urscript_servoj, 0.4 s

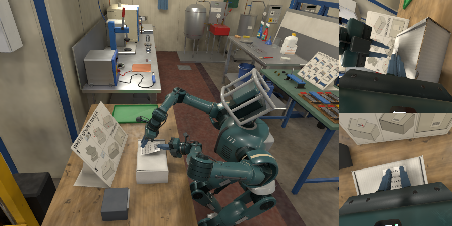R joints 105 26 -91 92 -99 85 68, 552 -80 940, 42 0 -91, -2 -100 0, 22. L joints 112 13 -117 127 14 -75 35, 457 -63 929, 86 -43 -26, -29 -1 -96, 0. Torso joints 250. Base. Camera 533 803 1721, -11 -83 -55, -99 11 5
servoj([1.8315, 0.4514, -1.5909, 1.6062, -1.7304, 1.4840, 1.1799]) # right
rq_move(204) # right
servoj([1.9523, 0.2296, -2.0417, 2.2184, 0.2509, -1.3029, 0.6127]) # left
rq_move(255) # left
set_torso([0.250])
set_base([0.000, 0.000, 0.0000])

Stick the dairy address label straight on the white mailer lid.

servoj([1.7823, 0.4243, -1.6198, 1.6122, -1.7814, 1.4388, 1.2233]) # right
servoj([1.9145, 0.2114, -2.0691, 2.2218, 0.2057, -1.3344, 0.6338]) # left
